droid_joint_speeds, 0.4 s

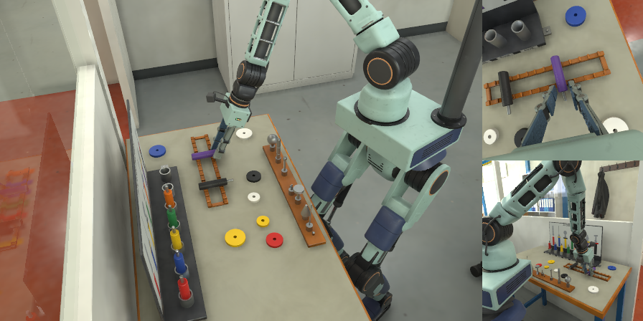R joints 80 46 36 127 52 -13 -91, 388 -319 36, 40 -15 -91, -35 -94 0, 31. Torso joints 335. Base. Camera 891 630 946, -39 -63 -67, -83 56 -4

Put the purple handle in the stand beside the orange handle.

[0.00, 0.00, 0.00, 0.00, 0.00, 0.00, 0.00, 1.00, 0.000, 0.000, 0.000, 0.000]
